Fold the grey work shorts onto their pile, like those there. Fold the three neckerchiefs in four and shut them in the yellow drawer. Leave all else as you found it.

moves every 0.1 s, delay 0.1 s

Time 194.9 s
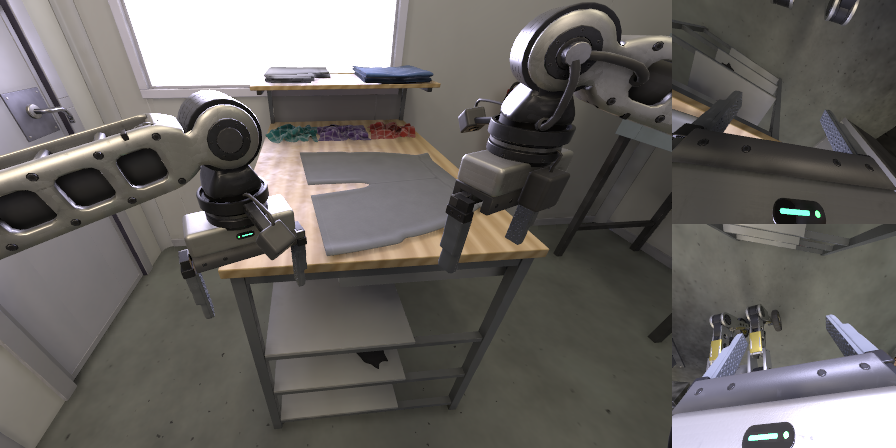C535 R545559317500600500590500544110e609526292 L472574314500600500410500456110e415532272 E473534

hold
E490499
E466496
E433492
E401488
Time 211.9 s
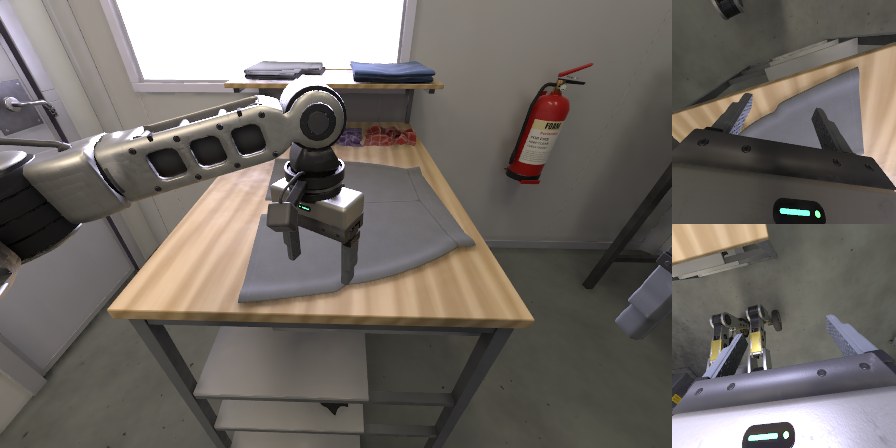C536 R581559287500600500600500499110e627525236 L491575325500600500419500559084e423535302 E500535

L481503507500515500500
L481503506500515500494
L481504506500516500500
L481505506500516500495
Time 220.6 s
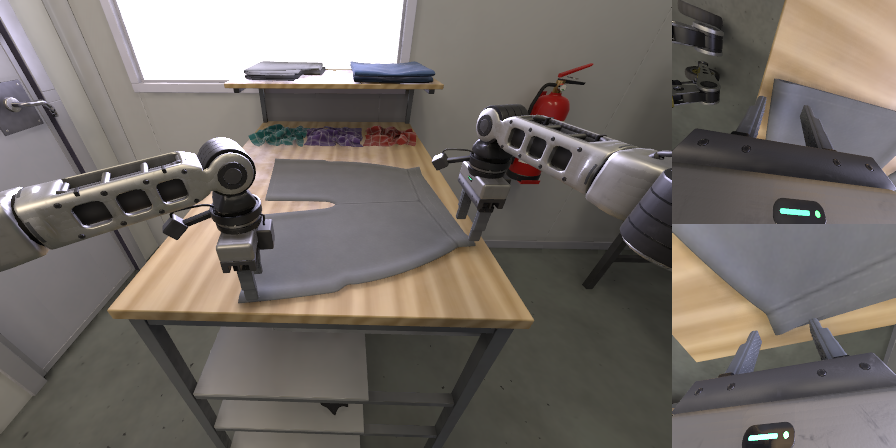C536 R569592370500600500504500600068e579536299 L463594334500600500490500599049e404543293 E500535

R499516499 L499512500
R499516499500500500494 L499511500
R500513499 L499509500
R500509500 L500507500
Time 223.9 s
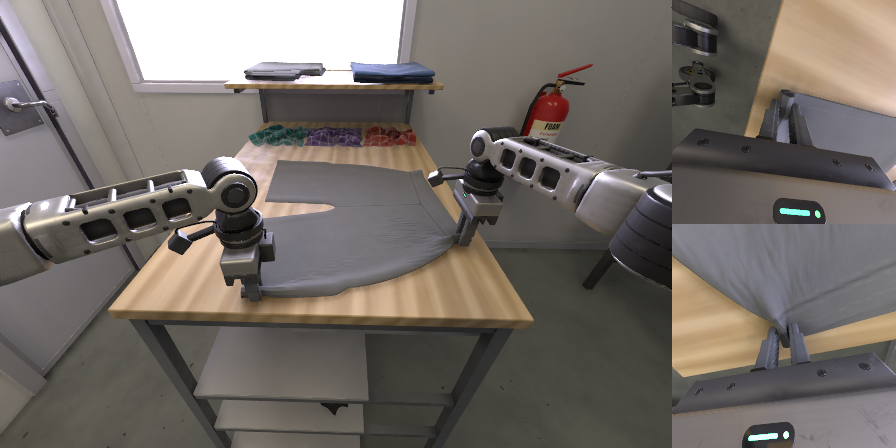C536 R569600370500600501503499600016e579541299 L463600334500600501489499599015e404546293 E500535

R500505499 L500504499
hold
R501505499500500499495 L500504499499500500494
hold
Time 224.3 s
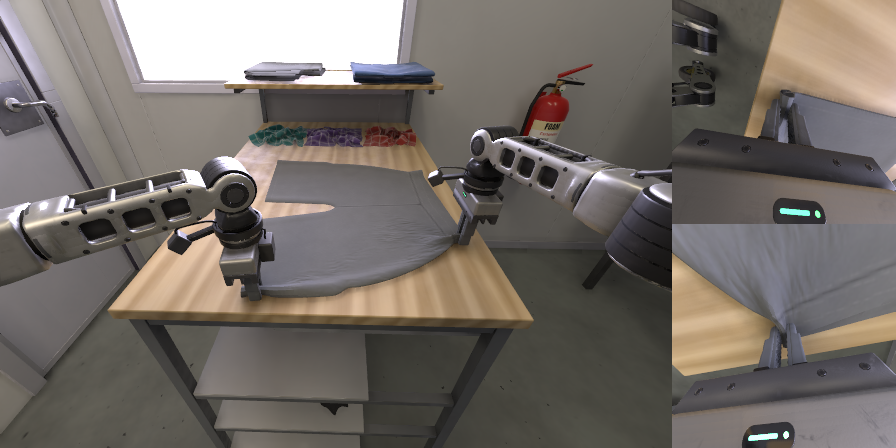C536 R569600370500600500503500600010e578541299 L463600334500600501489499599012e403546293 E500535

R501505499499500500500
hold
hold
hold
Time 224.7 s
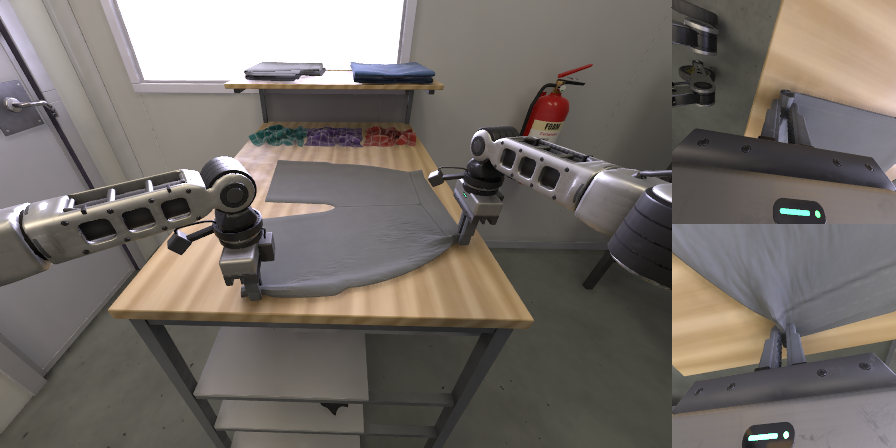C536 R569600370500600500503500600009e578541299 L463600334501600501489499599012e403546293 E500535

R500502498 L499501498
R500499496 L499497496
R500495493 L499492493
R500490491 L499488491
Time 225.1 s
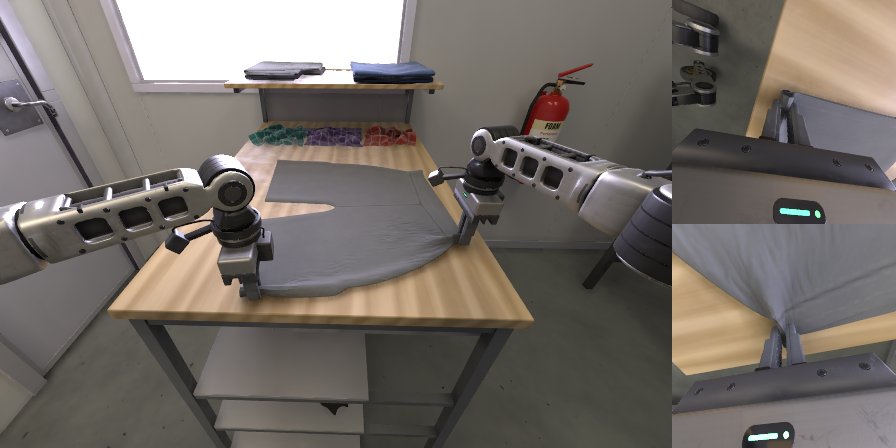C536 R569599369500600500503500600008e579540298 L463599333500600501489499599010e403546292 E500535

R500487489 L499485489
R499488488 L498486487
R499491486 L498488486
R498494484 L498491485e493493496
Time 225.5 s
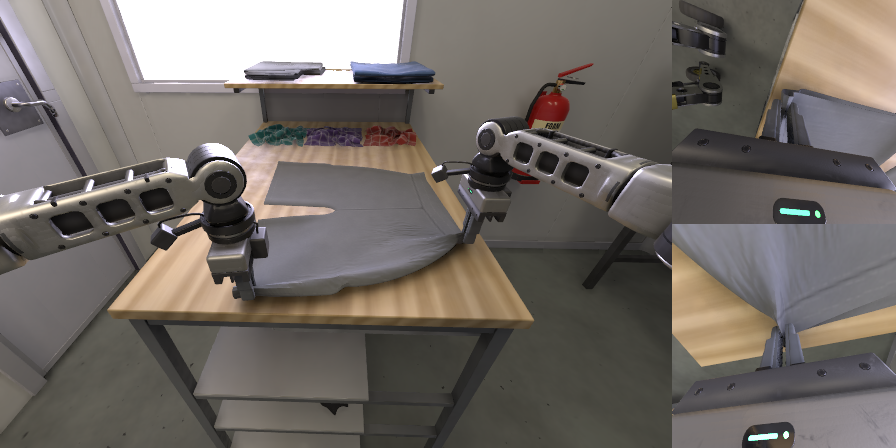C536 R568594363500600500503500600006e588539294 L462592327500600501489499599010e400543290 E500535

R498495484 L498492484
R498495484 L498492483
R498495483 L497492483500500500495
R498496482 L497493482500500500495
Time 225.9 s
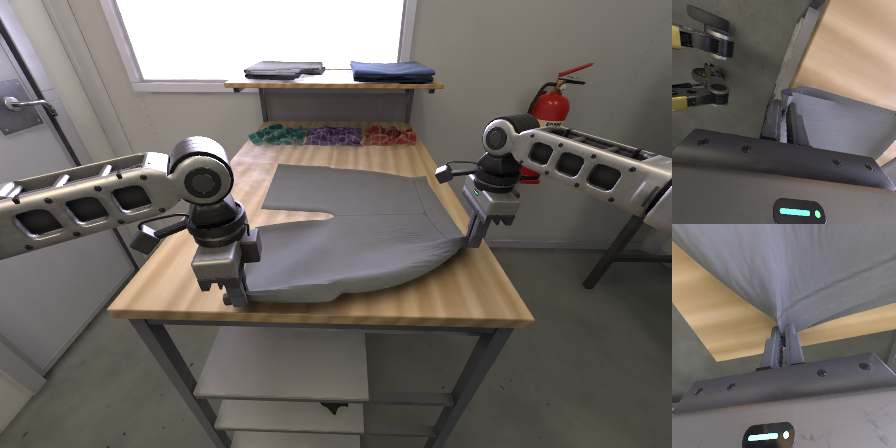C536 R567592357500600500503500600006e594538291 L461589321500600501489499599009e397541289 E500535

R497497481 L497494481
R497497481e513496491 L497494481
R497497480 L497494480
R497497479 L497495479
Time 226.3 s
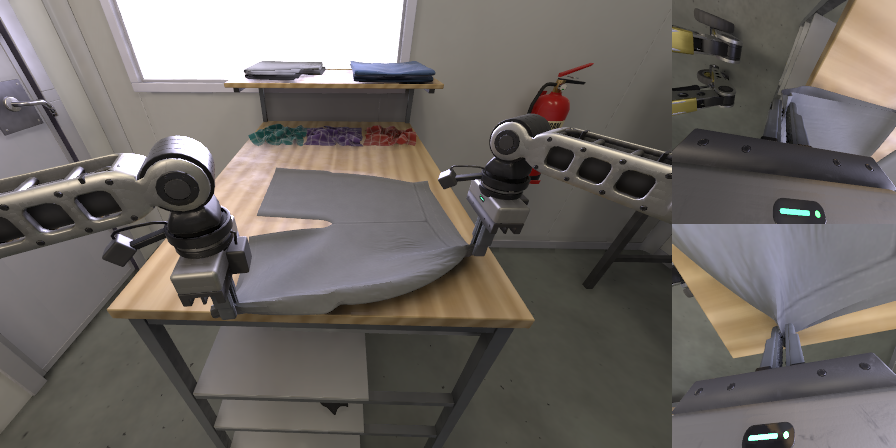C536 R566590349500600500503500600006e600537287 L460586313500600501489499599008e394540286 E500535

R497497479 L497496478
R497497478 L496496478
R496498477 L496496478
R496498477 L496496477
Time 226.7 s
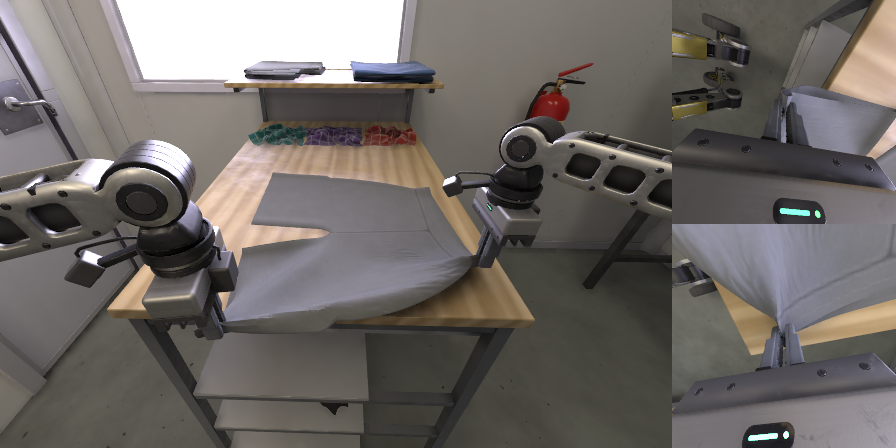C536 R564589340500600500503500600006e605537282 L458584304500600501489499599008e390540283 E500535

R496499476 L496497475499500501500
R496499475 L496498475
R497499477 L496499477
R497500480 L496499480
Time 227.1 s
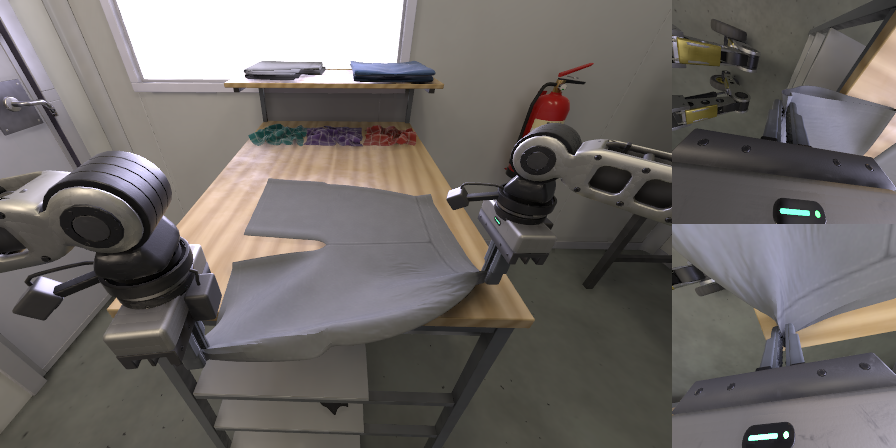C536 R563588330500600500503500600006e610537277 L457583294500600501489499599008e387539280 E500535

R497500484 L498499484
R498500489 L498500489e496497496
R499500494 L499500494e498496498
hold
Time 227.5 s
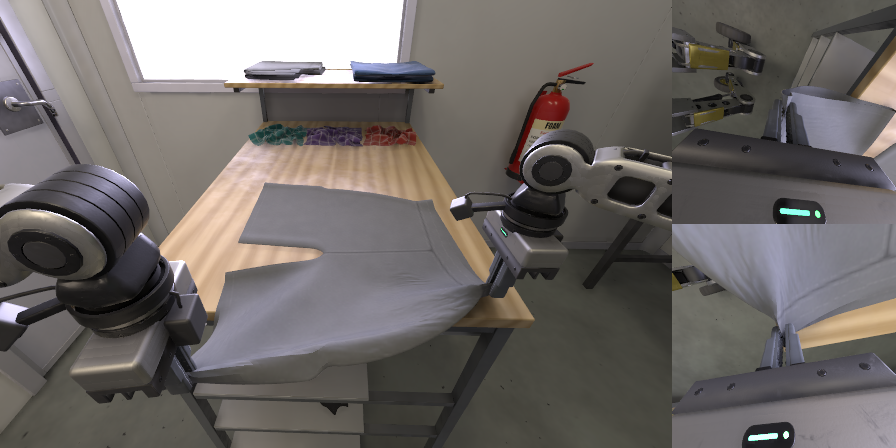C536 R562588324500600500503500600006e613537273 L456583288500600500489499599008e385538278 E500535

hold
hold
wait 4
R500497501 L500496502
R500495502 L499491505
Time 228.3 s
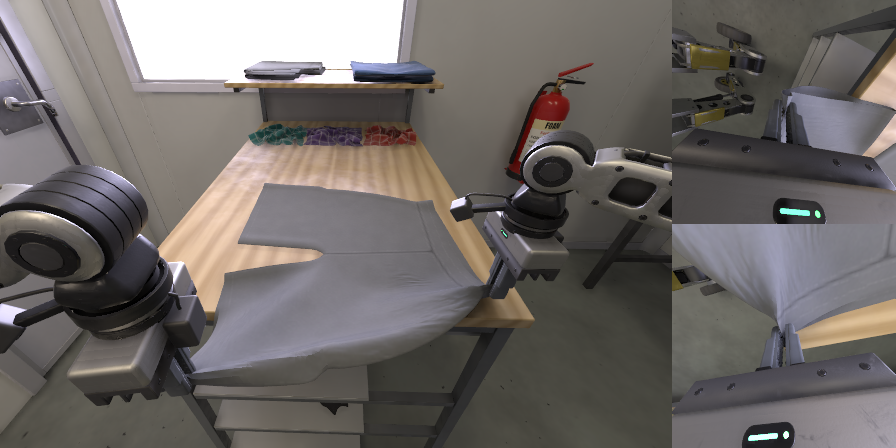C536 R562588324500600500503500600006e613537273 L456583288500600500489500599008e385538278 E500535

R500493503 L499486508
R499491504 L499482511
R499489505 L499479515
R499488505e497492505 L499477517
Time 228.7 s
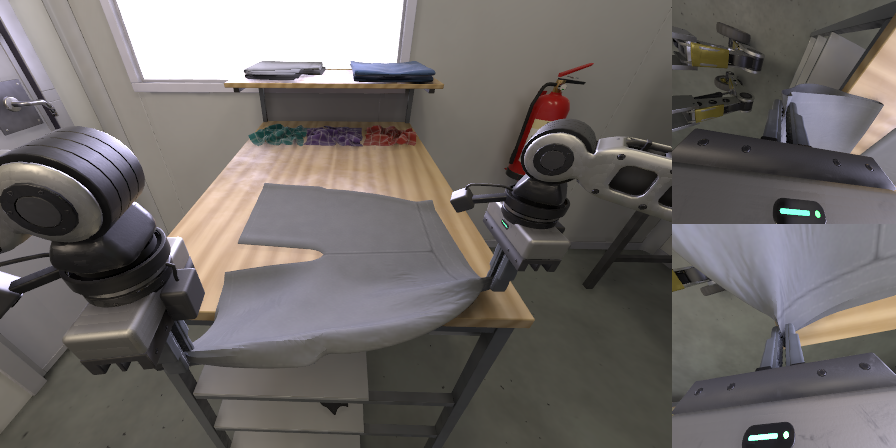C536 R561585325500600500503500600006e612537274 L455576292500600500489500599008e386536278 E500535

R499488506 L499477518
R500488507 L499478519
R500490507 L499479520e504487504
R499490507 L498480520e503483502
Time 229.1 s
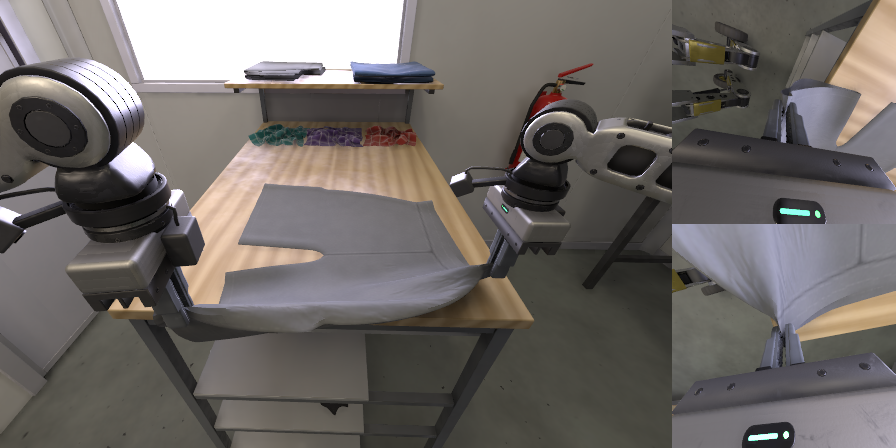C536 R561580328500600500503500600006e611534276 L455567300500600500489500599008e388532281 E500535

R499491507 L498481521e503480501
R499491508 L499482522e505480502
R499492508 L499483523e507485504
R500492508 L499483523e507486504
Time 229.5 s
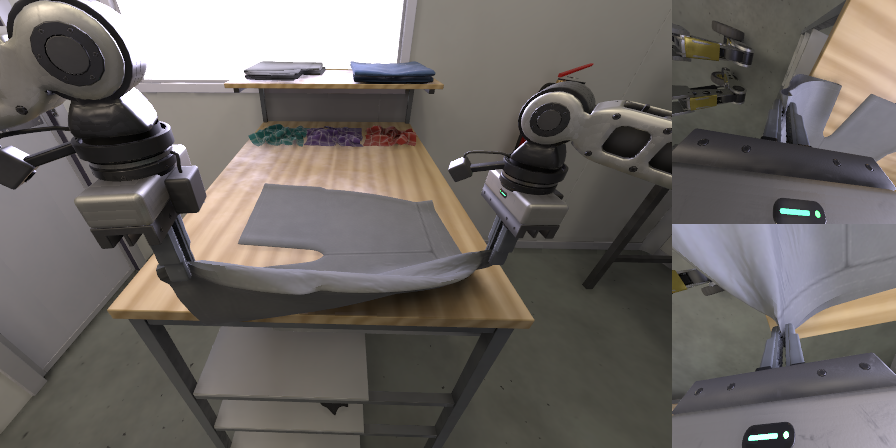C536 R561576331500600499503501600006e609533278 L455559309500600500489500599008e390524282 E500535

R500493508 L498483524e508485504
R499493509 L498484525e509486504
R499494509 L498486526e510485504
R499494509 L498486527e511484504
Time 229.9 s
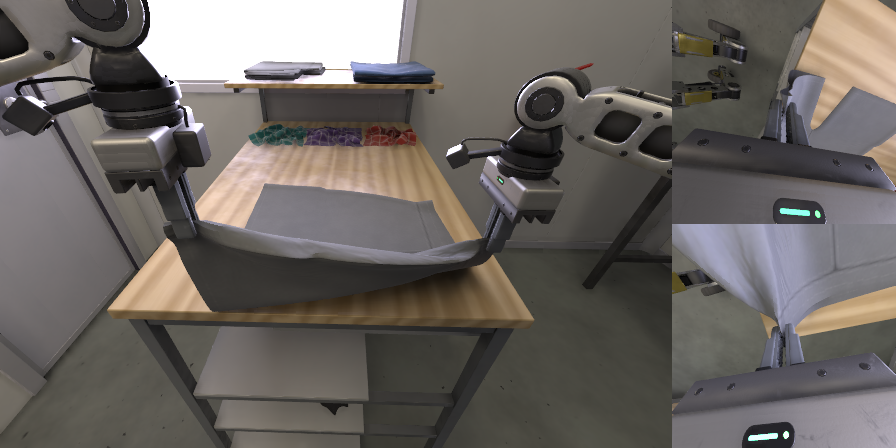C536 R560573335500600499503501600006e607531281 L454552319500600500489500599008e394518284 E500535

R499495508 L499488525
R500496508 L499491521
R500498506 L499493516
R500498504 L499495512e505493501
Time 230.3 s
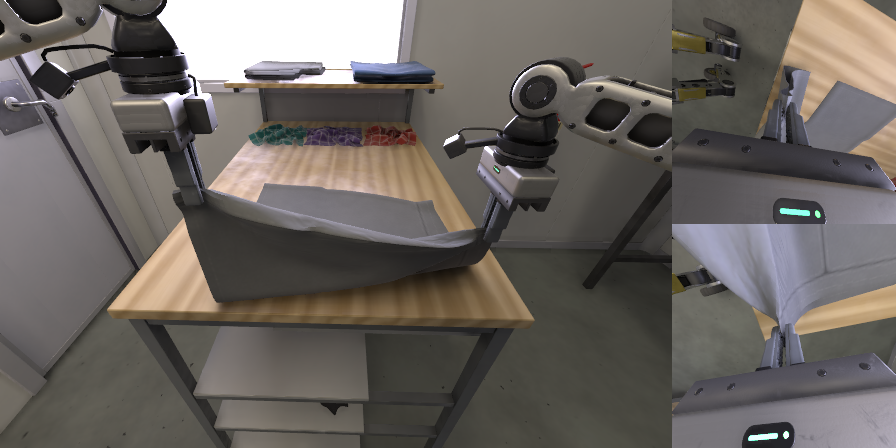C536 R560571338500600499503501600006e604530283 L453547329500600500489500599008e399513286 E500535

R500499502 L500497506e503494500
hold
L500500500
hold
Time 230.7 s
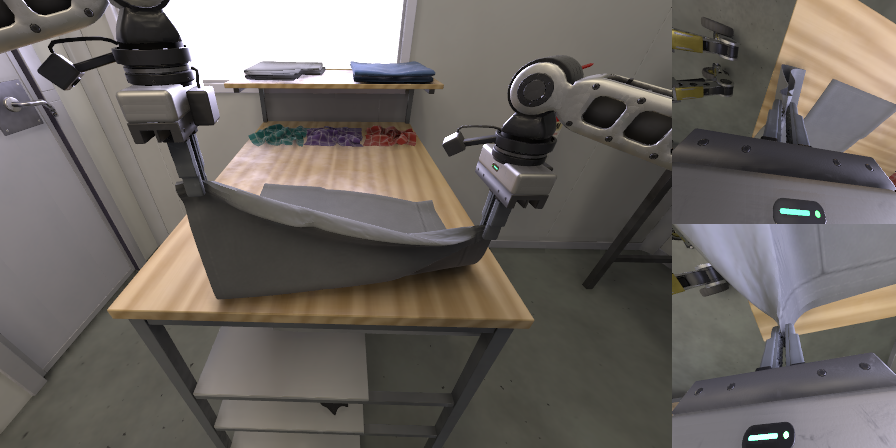C536 R560571339500600500503500600006e604530283 L453546331500600500489500599008e400511287 E500535

hold
hold
hold
R500500500
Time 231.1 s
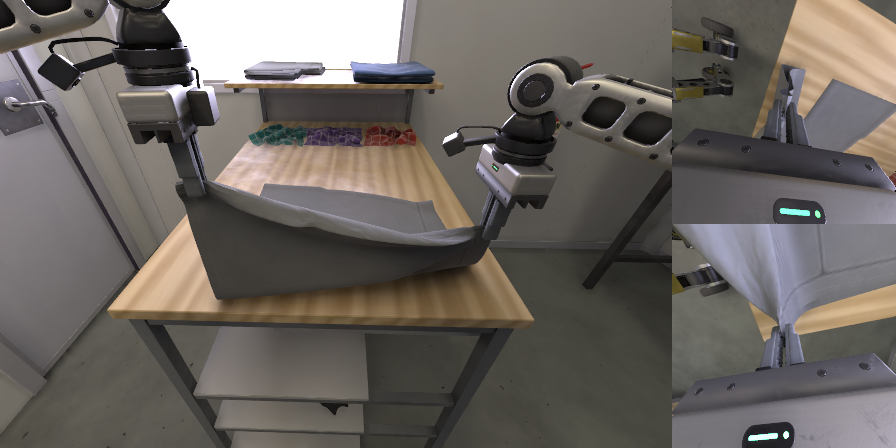C536 R560571339500600500503500600006e604530283 L453546331500600500489500599008e400511287 E500535

hold
hold
hold
hold
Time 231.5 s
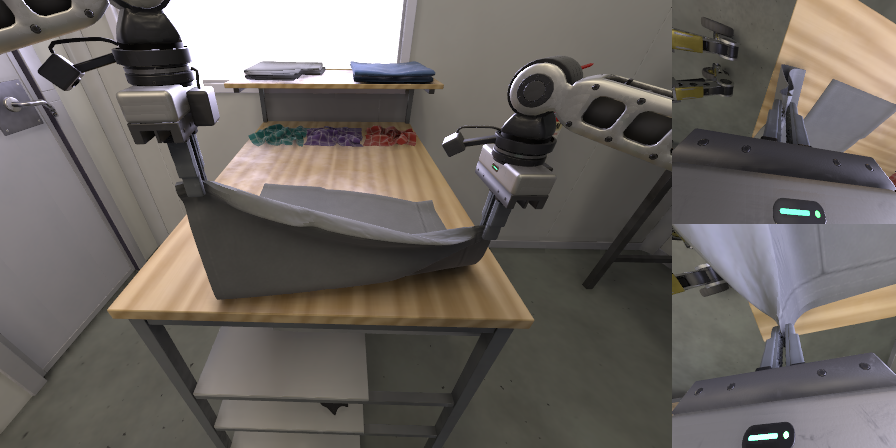C536 R560571339500600500503500600006e604530283 L453546331500600500489500599008e400512287 E500535

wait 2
B503500500
B512500500
B520500500
B520500500
B511500500
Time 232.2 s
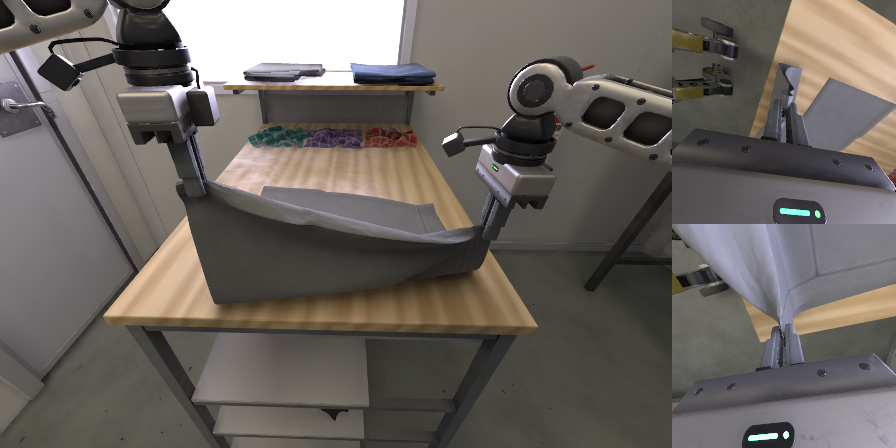C536 R560571339500600500503500600006e604530283 L453546331500600500489500599008e400512287 E500535

hold
B500500500
B501500500
B503500500
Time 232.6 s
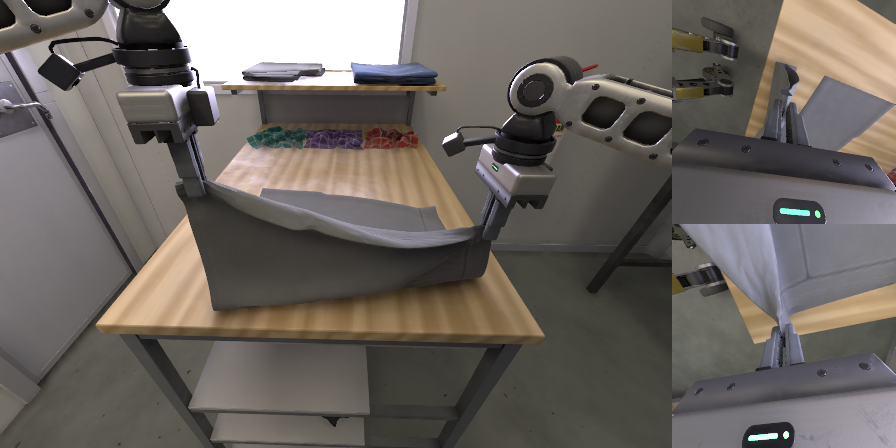C536 R560571339500600500503500600006e604530284 L453546331500600500489500599008e400512287 E500535

B505500500
B506500500
B506500500
B506500500
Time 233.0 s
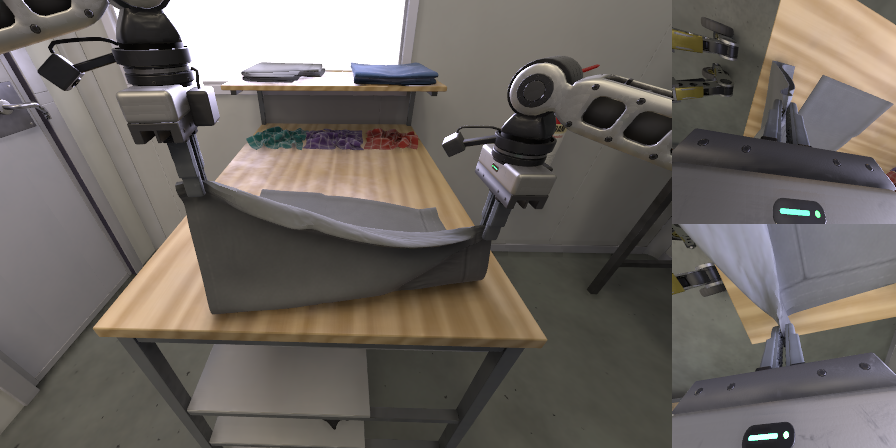C536 R560571339500600500503500600006e604530283 L453546331500600500489500599008e400512287 E500535

B507500500
B509500500
B509500500
B509500500
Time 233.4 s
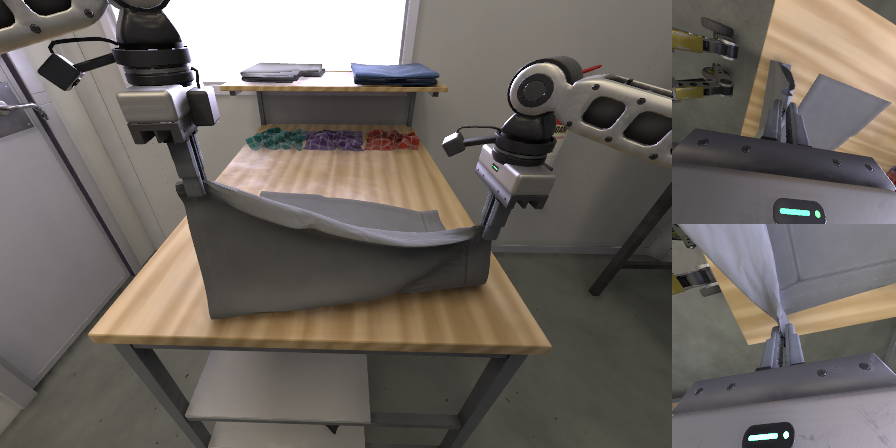C536 R560571339500600500503500600006e604530283 L453546331500600500489500599008e400512287 E500535

B510500500
B511500500
B511500500
B510500500
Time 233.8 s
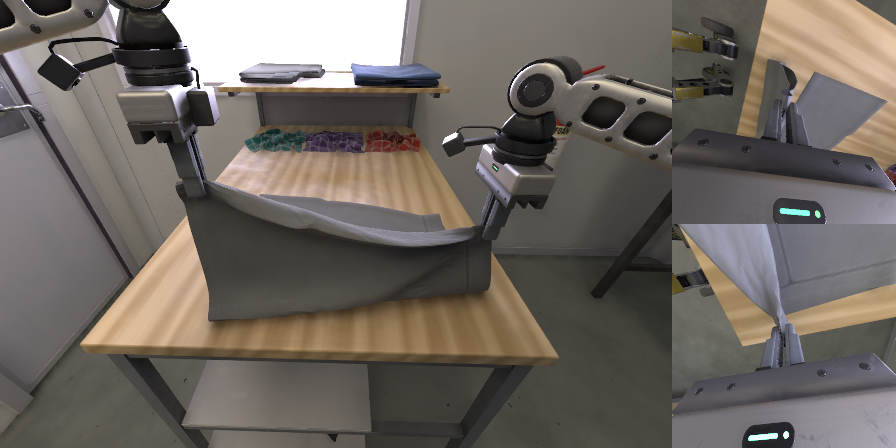C536 R560571339500600500503500600006e604530283 L453546331500600500489500599008e400512287 E500535

B510500500
B511500500
B511500500
B511500500
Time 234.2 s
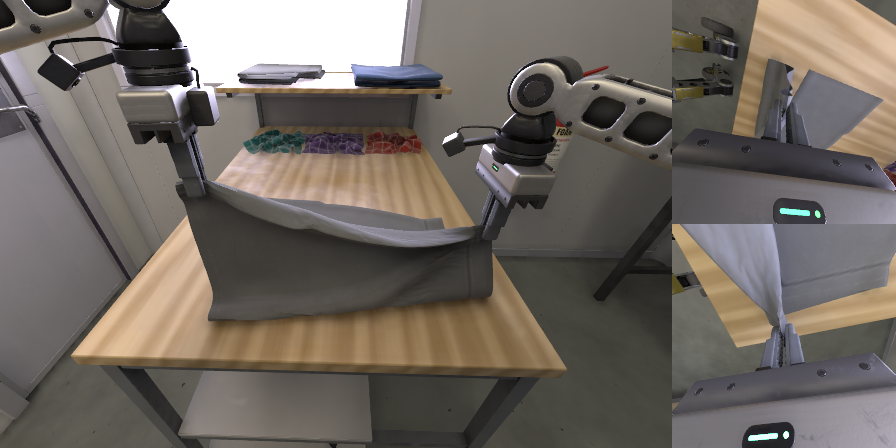C536 R560571339500600500503500600006e604530283 L453546331500600500489500599008e400512287 E500535

B511500500
B511500501
B510500501
B509500500
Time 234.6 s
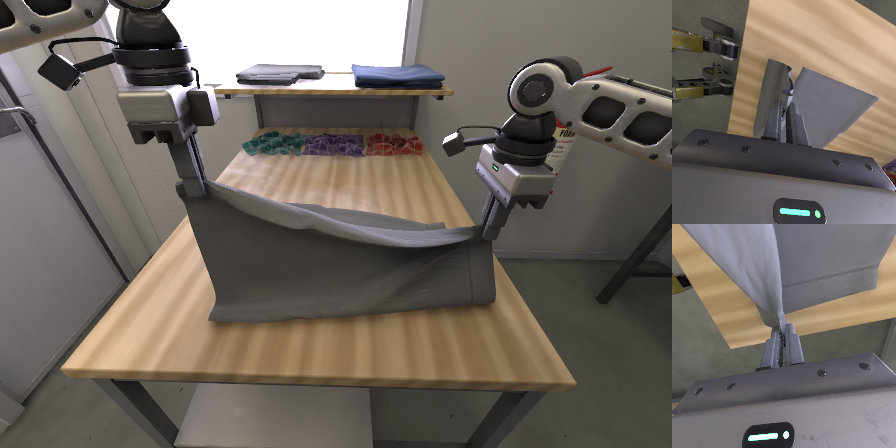C536 R560571339500600500503500600006e604530283 L453546331500600500489500599008e400512287 E500535

B509500499
B509500500
B508500500
B507500500
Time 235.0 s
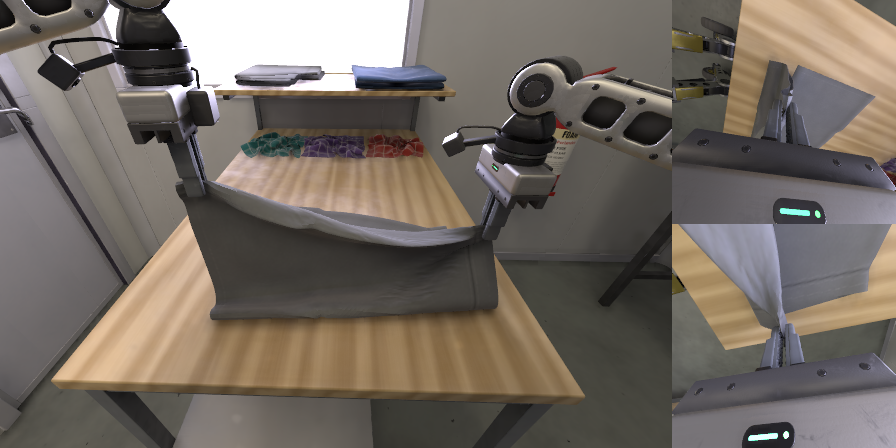C536 R560571339500600500503500600006e604530284 L453546331500600500489500599008e400512287 E500535

B506500500
B506500500
B505500500
B504500500
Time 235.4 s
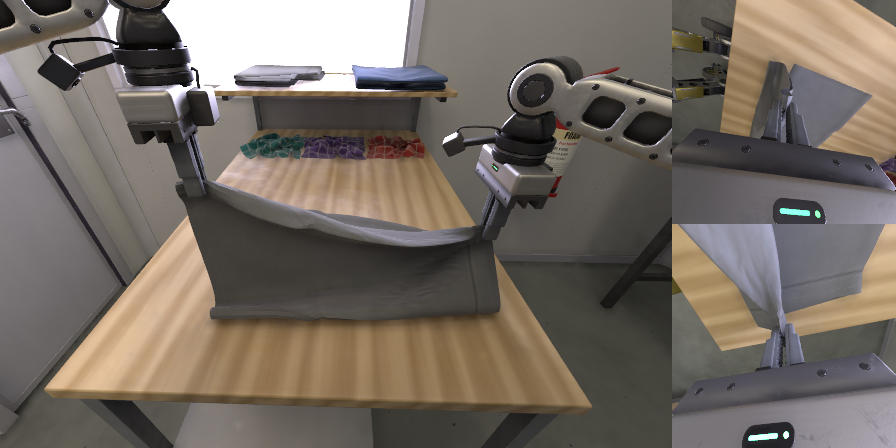C536 R560571339500600500503500600006e604530284 L453546331500600500489500599008e400512287 E500535

B503500500
hold
hold
hold
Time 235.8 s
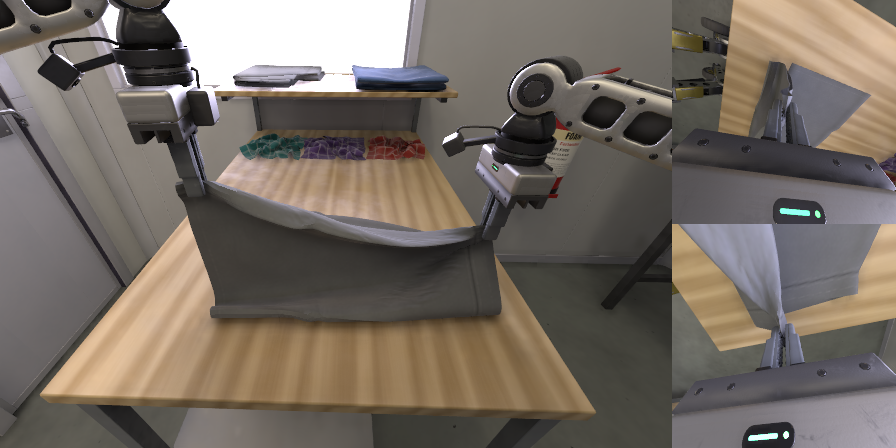C536 R560571339500600500503500600006e604530283 L453546331500600500489500599008e400512287 E500535

hold
hold
hold
hold
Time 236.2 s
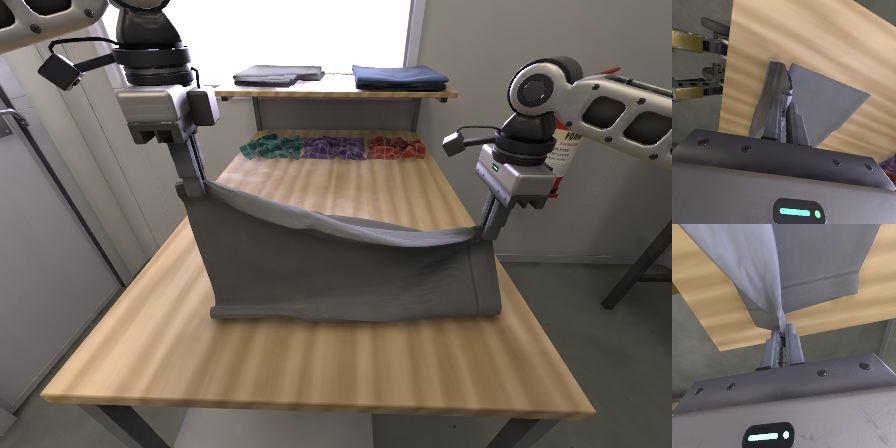C536 R560571339500600500503500600006e604530283 L453546331500600500489500599008e400512287 E500535

hold
hold
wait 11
R500500502 L500500504
R500500504 L499501509501500500500
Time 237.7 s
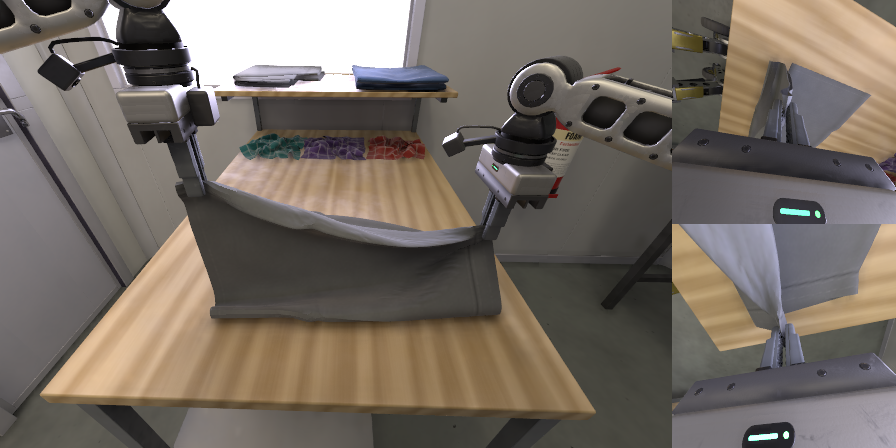C536 R560571339500600500503500600006e603530284 L453546332500600500489500599008e400512287 E500535

R500501507 L499502515502501500500
R499501510 L499503520503501500500
R499502512 L499505524503502500500
R500503512 L499506526503502500500
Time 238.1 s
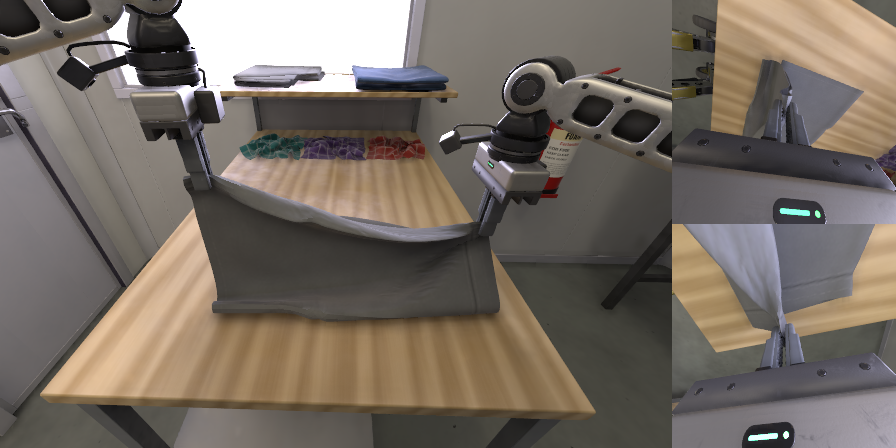C536 R560572343500600500503500600006e602530285 L453547339500600503491497600008e402512289 E500535

R500504512 L499507526503502500500
R499504512 L499508526504501500500
R499504512 L498509526504501500500
R500504512 L498510525504502500500
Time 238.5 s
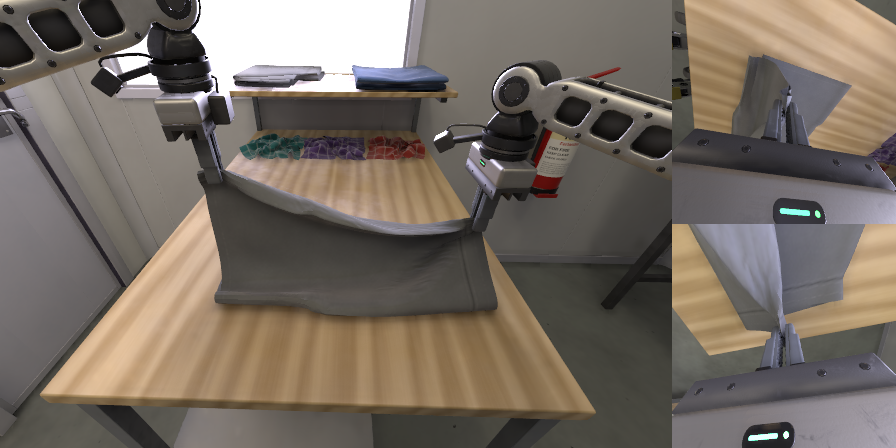C536 R560573348500600499503501600006e598531288 L453551350500600507493493599008e407514292 E500535

R500504511 L499510524503502500500e511501506
R499505511 L499510523503501500500
R499505510 L499510523504501500500
R499505510 L498512522504502500500
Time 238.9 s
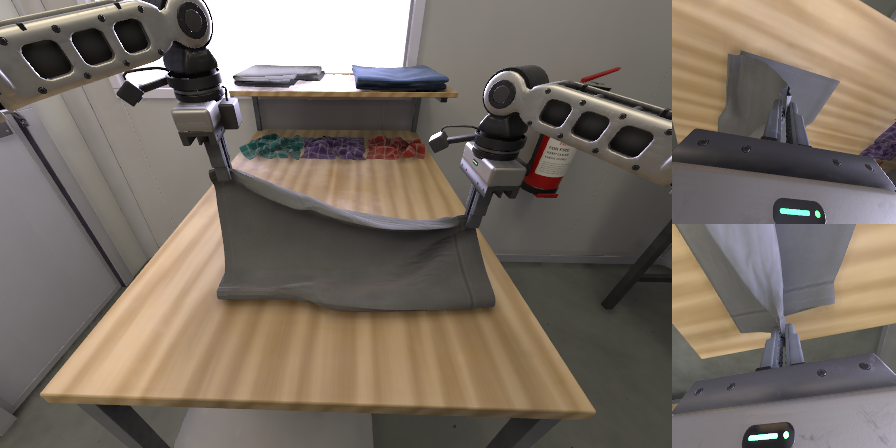C536 R559575352500600499503501600006e595531290 L452555360500599512495488599008e411515295 E500535

R500506510 L498513521504502500500
R500507509 L499514521505502500500
R500508508 L499516521505502501500
R499509508 L499517520505501501500
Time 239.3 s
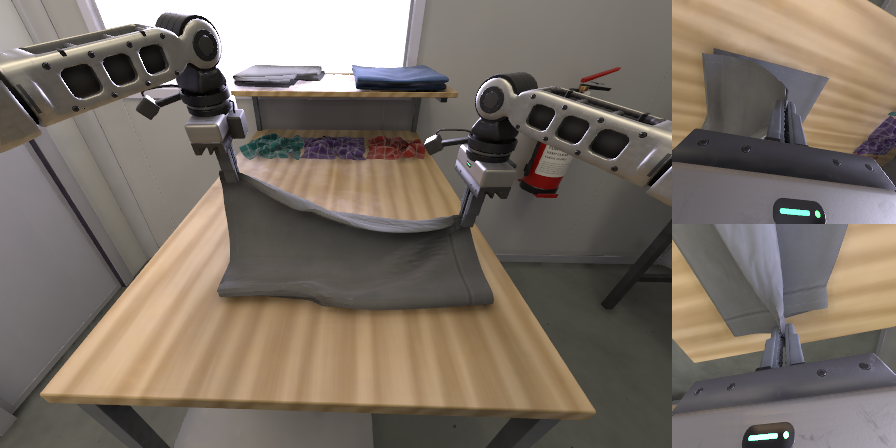C536 R559578357500600499503501600006e591533293 L452562370501598518499482598003e416520298 E500535

R499510508 L499518519505501500500
R499510508 L498519519505502500500
R499511508 L499521518505502500500
R500511507 L499521518505502501500
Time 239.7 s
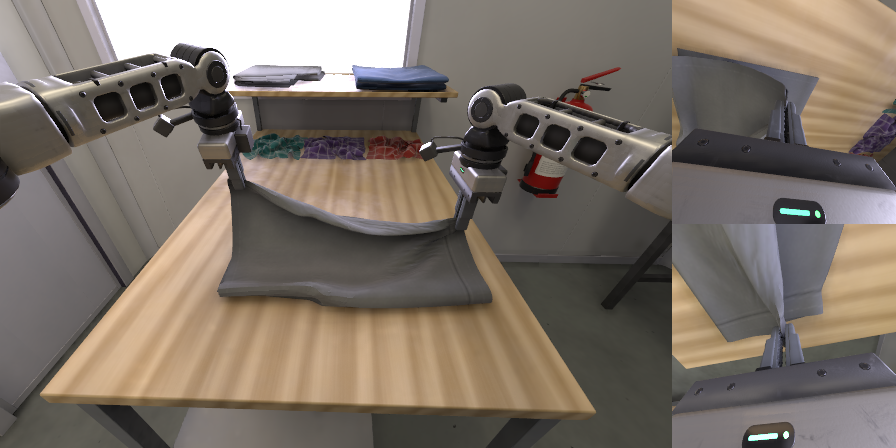C536 R559582360500600499503501600006e589534294 L451569377501597524501476597003e418523299 E500535

R500511506 L499521517505502501500
R499510506 L500521515505502500500
R499511506 L499521514505501500500
R500511505 L499522514504501500500
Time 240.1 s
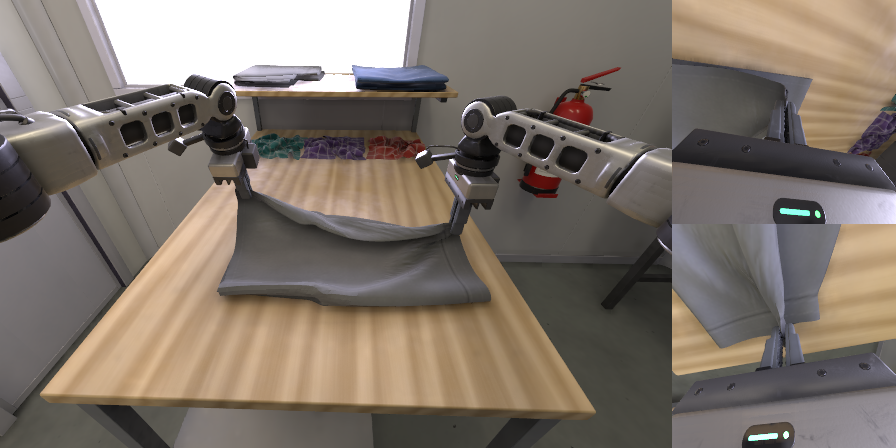C536 R559588363500600499503501600006e585536296 L451580385501595532503468595003e422530301 E500535

R500511505 L500522513504502501500
R500510505 L500522512504502501500e507508501
R500509504 L499521510504501500500
R500509503 L499518509504501500500
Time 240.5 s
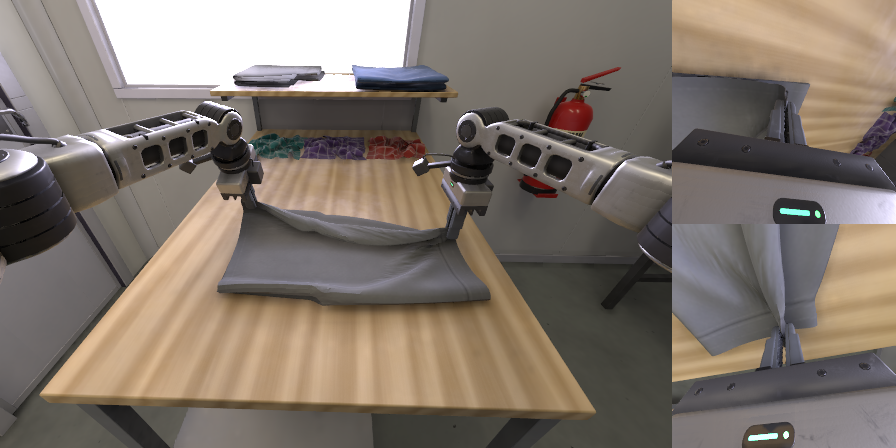C536 R559592365500600499503501600006e583538297 L451588390501593536506464593003e424533302 E500535

R500507502 L500514506
R500504501 L500510504
R500502500 L500505502501500500500
hold
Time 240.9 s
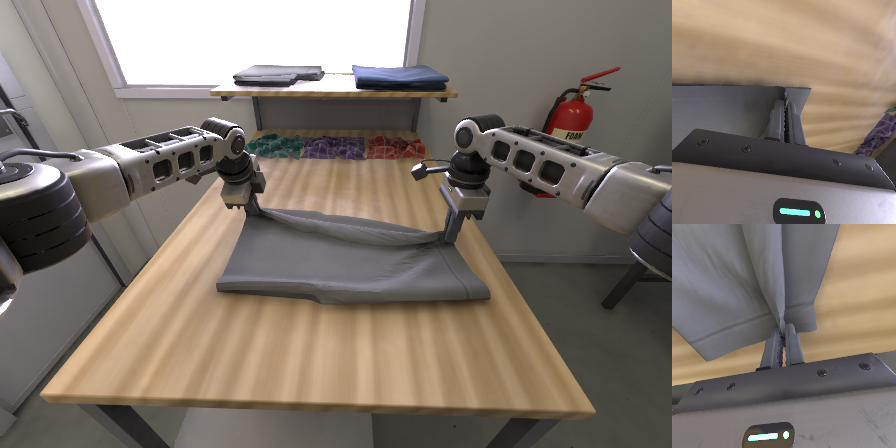C536 R559594365500600499503500600006e582539297 L451593392502592539507461592003e426537303 E500535

hold
hold
R500500502501500500503 L500500502502500500506
R500501504503500500519 L500500504504500500519
R500502507504500500500 L499500506505500500500
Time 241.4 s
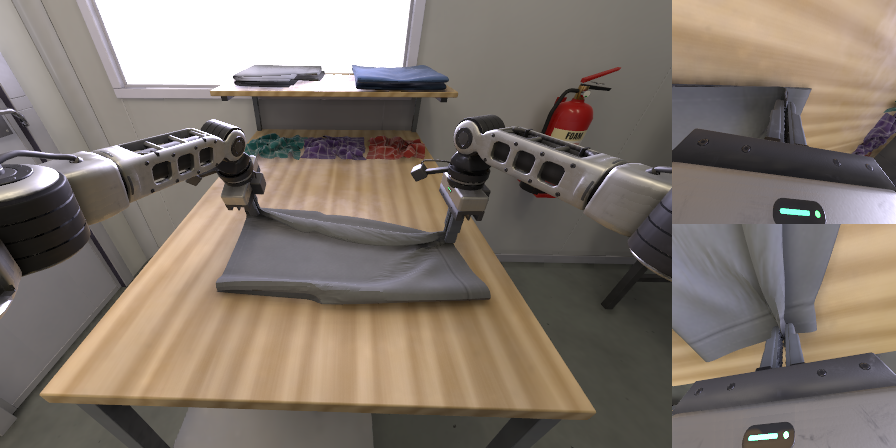C536 R558594366500600500503500600006e582539297 L451593392502592540507460591004e426537302 E500535

R500503509505500500510e502498498 L500499507507500500508
R500502510506500500500 L501499508508500500500
R501501510506500500500 L500499509508500500500
R500501511506500500500 L500499510508500500500
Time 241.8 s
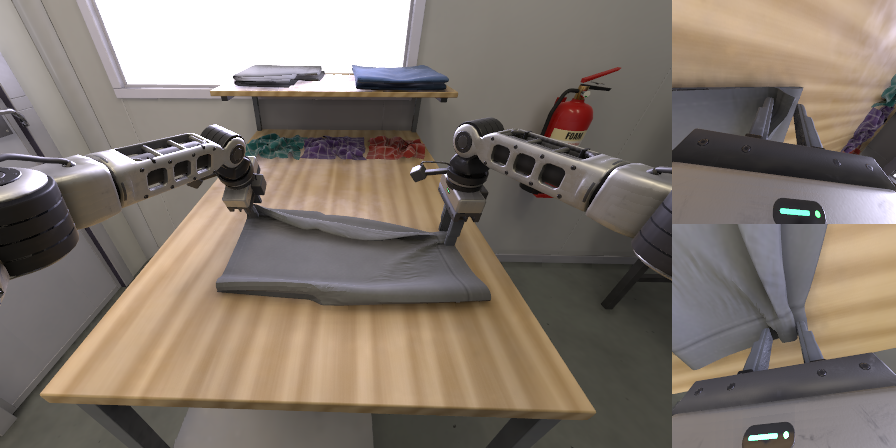C536 R559595369500600507503493600036e583539297 L451593395502587549507451587030e423538302 E500535

R500500512506500500500 L500499511508500500500
R500499513506500500500 L501498511508500500500
R500500513506500500500 L501498512508500500500
R500500514506500500500 L501498513508500499500
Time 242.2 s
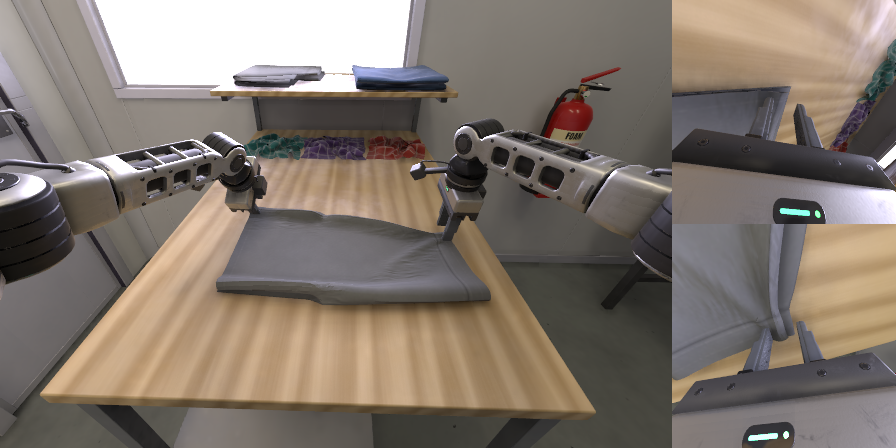C536 R559595374500599516503484599036e582540297 L451593400502581558506442581030e422539301 E500535

R501500514506500500500 L500498513507500499500
R501500512505500499500 L500498511506500500500
R500500509504500499500 L500499508505500500500
R500500505 L500500505
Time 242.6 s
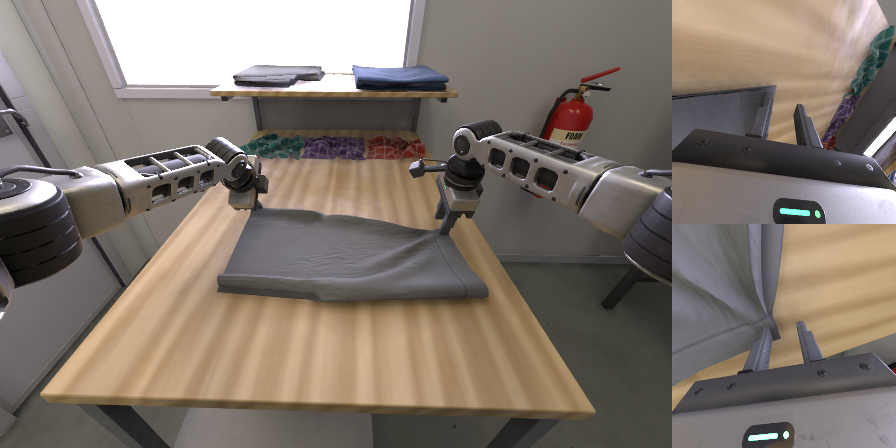C536 R559595380501597524503476597036e581540298 L451592405502575566506434575030e424540302 E500535

R500500502
hold
hold
R500494499 L499493497500500500503
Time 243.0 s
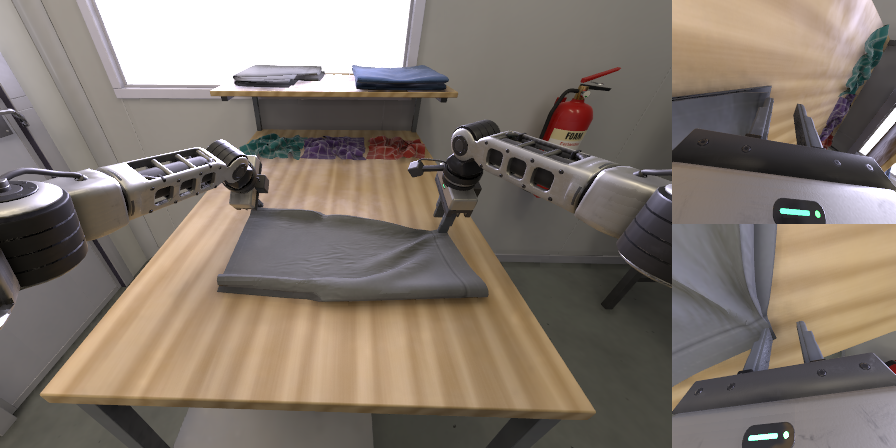C536 R559595381501597526503474597036e580540298 L451592406502573568506432573030e424541302 E500535

R500488498499500500503 L498484495500500500506
R500479497498500501500 L497473493
R500475496497500501505 L497467491500500500505
R500474494497501500500 L497458490e484475494
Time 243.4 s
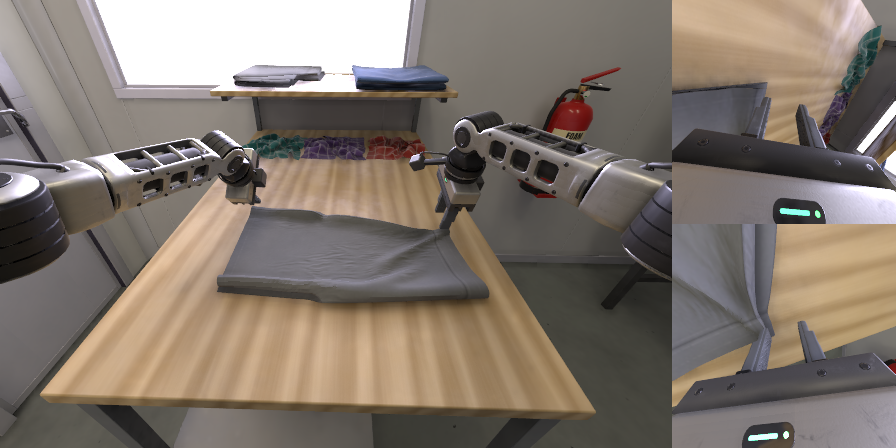C536 R559589380500597524503476597041e580537298 L450584404502573568506432573041e418535300 E500535

R499476493496501500503 L498453490501500500500e486473494
R500481492496502500500 L499449492503499500500e489474494
R501485491495503500500 L499449494505498500505
R501487489495504500500 L499448495505498500500
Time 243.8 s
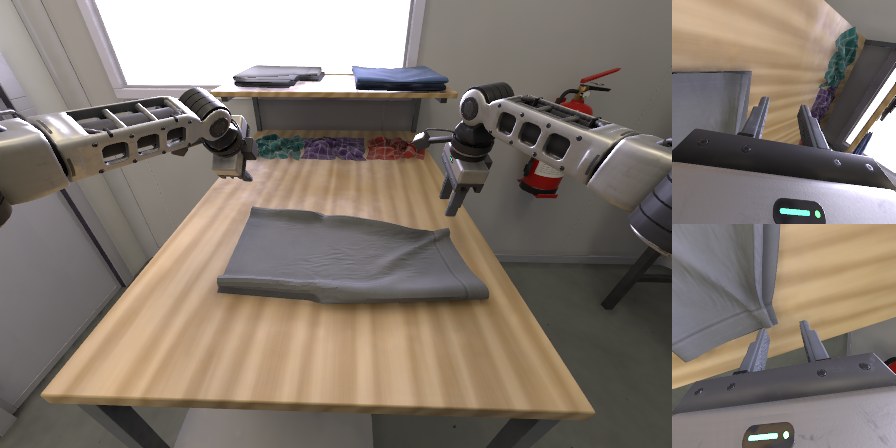C536 R559581377501598519505481598044e580533298 L449567400502572570505430571041e414527298 E500535

R501487489496504501504 L500448495505498500500
R502489488496504501500 L500448496505498500500
R502490488495504501503 L499448497505498500504e501477494
R501491487495504500500 L499448497505498500500
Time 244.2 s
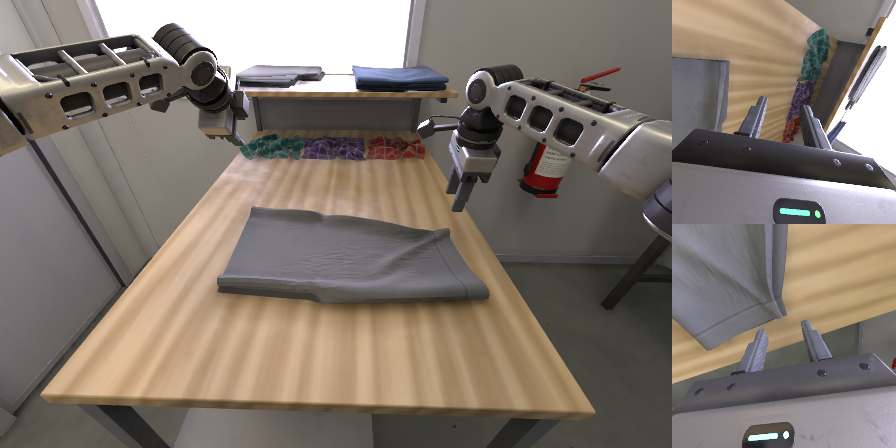C536 R560575373501599513511487599048e581531298 L449544398500566575503425566046e412518296 E500535

R501492486495503500500 L499447497506498500503
R502494486495503501500 L500448496506498500500
R502494486496504501505e509495495 L500449495505498501500
R502495486496504500500 L500450494505498501500
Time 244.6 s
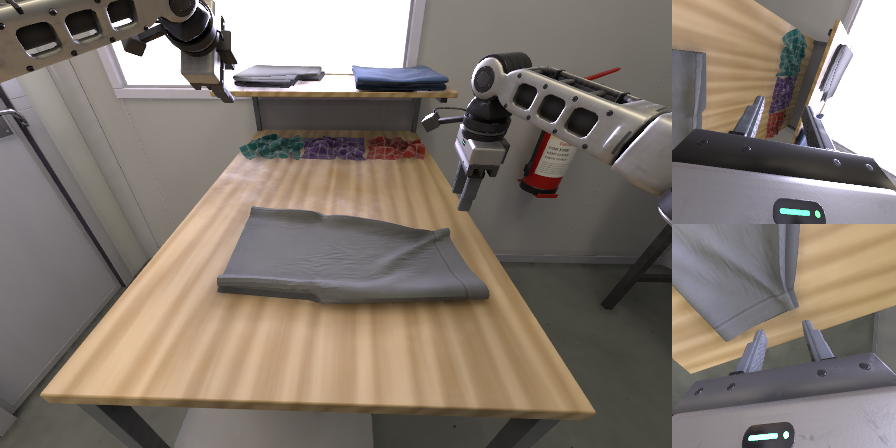C536 R560572367501600505516495599051e583529297 L449522397498559580501420559053e413509294 E500535

R502496486496504500500 L500450493505498500500e508479493
R501497486497504501500 L498451492505498500500e507478492
R501497486499504501500 L498451489505498501503e508479492
R502498486499504500500 L497452486505498501500e507481491
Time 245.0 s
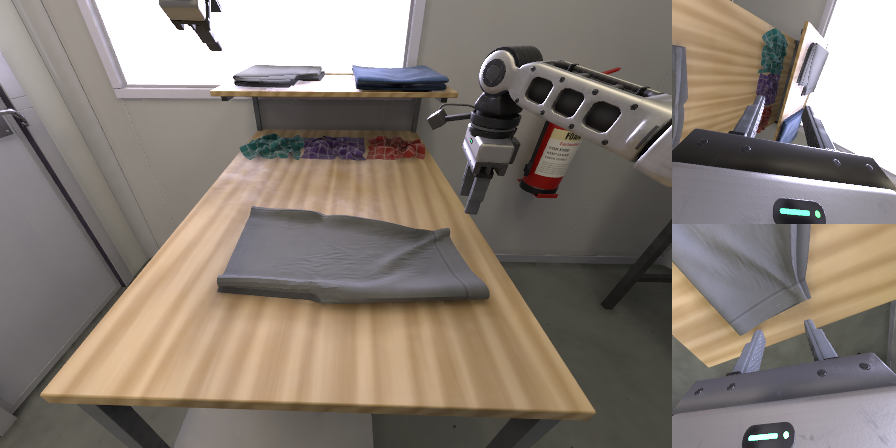C536 R561570361500600501522499598056e587528295 L448501394495554584500416554053e417501291 E500535

R502498486499503500500 L497452484505497500500e506481490
R501497486500503500500 L496452482505497500500e505481489
R501497485500504500500 L495453479505497501500e504481487
R501498484500504500500 L494454477505497501500e504482486
